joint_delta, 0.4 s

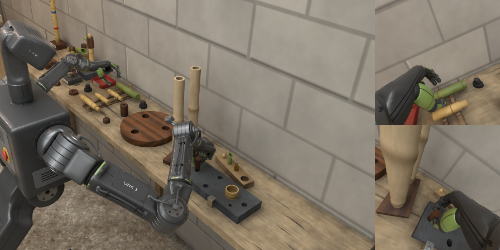R joints 45 50 -41 111 47 -76 46, 522 -227 83, 2 15 -99, 100 1 2, 16, tips 15 32 124, 24 63 125, 6 63 125, -10 43 56, -22 42 51. L joints 29 48 4 72 79 -51 -23, 606 480 113, 46 -30 -84, -88 -2 -47, 42, tips 16 -18 124, 23 -75 126, 6 -75 125, -10 -40 66, -21 -39 59. Torso joints 343. Base. Camera -299 -1071 971, 57 63 -53, 76 -65 4

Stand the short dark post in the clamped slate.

R490500499497494513501485t501516495i500494498m500492497r500500500l500500500 L500500500500500500500501t500500500i500499500m500500500r500500500l501500500 B500500500
